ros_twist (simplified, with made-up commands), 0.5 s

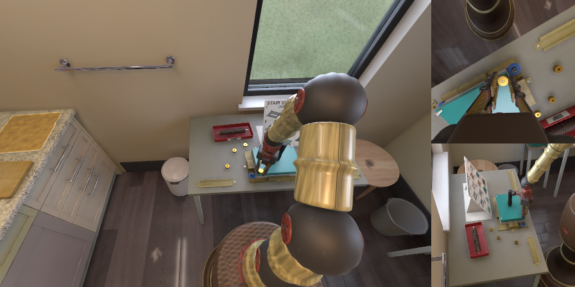R 435 -190 97, 0 0 -100, 62 78 0, 23. Base. Camera 48 169 951, 58 -16 -80, -27 -96 0

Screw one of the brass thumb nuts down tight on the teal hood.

twist: {linear: {x: 0.001, y: 0.001, z: 0.000}, angular: {x: 0.00, y: 0.00, z: -0.80}}
gripper: {position: 0.017}
cmd_vel: {linear: {x: 0.000, y: 0.000}, angular: {z: 0.000}}
